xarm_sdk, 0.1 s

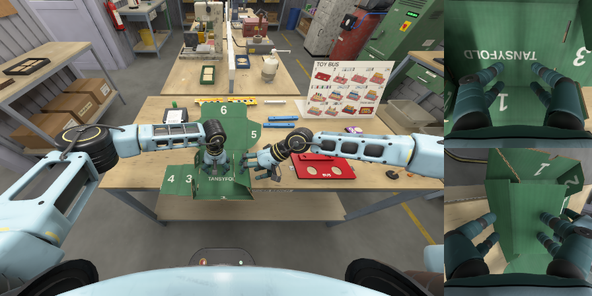R 416 -106 936, 0 56 -83, 1 83 56, 64, tips 19 -40 124, 19 40 123, -19 40 124, -19 -40 124. L 453 24 890, 0 0 -100, 0 100 0, 42, tips 19 28 132, 19 -30 132, -19 -32 132, -19 30 132. Base. Head 0 52. Camera 130 -2 1446, 62 0 -79, 0 -100 0
right.set_servo_cartesian([415.5, -105.9, 936.3, 146.2, -0.2, 179.6])
right.set_gripper_position(485)
right.move_thumb(19.0, -39.9, 123.7)
right.move_index(18.6, 40.1, 123.4)
right.move_middle(-18.6, 39.7, 123.6)
right.move_ring(-18.6, -39.6, 123.8)
left.set_servo_cartesian([452.6, 23.5, 889.5, 179.9, -0.2, -179.7])
left.set_gripper_position(317)
left.move_thumb(18.9, 28.1, 131.6)
left.move_index(18.6, -29.7, 132.4)
left.move_middle(-18.6, -32.4, 132.3)
left.move_ring(-18.6, 30.1, 131.7)
base.move(0.0, 0.0, 0.0)
head.move(-0.1, 51.7)

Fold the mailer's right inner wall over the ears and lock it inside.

right.set_servo_cartesian([414.7, -106.4, 936.0, 146.5, -0.2, 179.6])
right.set_gripper_position(484)
right.move_thumb(18.9, -40.1, 123.7)
right.move_index(18.6, 39.7, 123.4)
right.move_middle(-18.6, 37.0, 123.8)
left.set_servo_cartesian([453.7, 50.5, 952.7, 179.8, -0.1, -180.0])
left.set_gripper_position(319)
left.move_thumb(19.0, 29.2, 130.6)
left.move_index(18.6, -29.2, 131.3)
left.move_middle(-18.6, -29.9, 131.6)
left.move_ring(-18.6, 29.0, 130.7)
base.move(0.1, 0.1, 0.0)
head.move(-0.2, 51.7)
